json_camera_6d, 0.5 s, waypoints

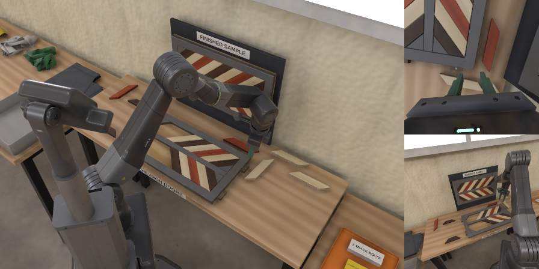R 195 57 1424, -7 62 79, 37 -72 59, 39. Base. Camera 1124, -1 -71 -70
{"arm": {"position": [0.195, 0.057, 1.424], "rotation": [-0.926, -0.331, 0.178, 0.370, -0.715, 0.593], "gripper": 0.039}, "base": [0.000, 0.000, 0.000]}

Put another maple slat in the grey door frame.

{"arm": {"position": [0.309, 0.056, 1.425], "rotation": [-0.822, -0.494, 0.283, 0.567, -0.666, 0.484], "gripper": 0.039}, "base": [0.000, 0.000, 0.000]}
